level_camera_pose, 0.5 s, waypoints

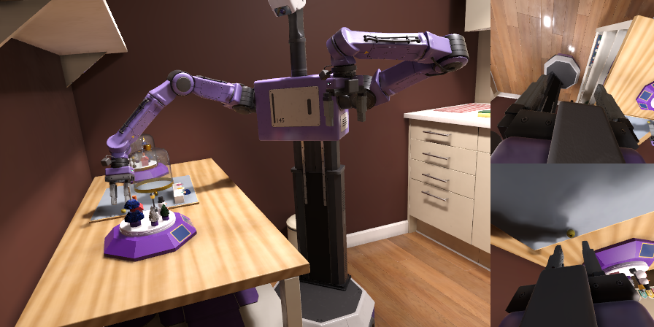R -502 400 1210, 0 91 -42, 100 0 1, 38. L 280 156 1021, 0 100 0, -96 0 -28, 94. Base. Camera 459, -3 24 97, 99 10 0
R374600553500591458600500501038 L570539505500600500404500472094 B500500500

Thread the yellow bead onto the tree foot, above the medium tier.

R375607553501591458600500502038 L570539505500600500404500473094
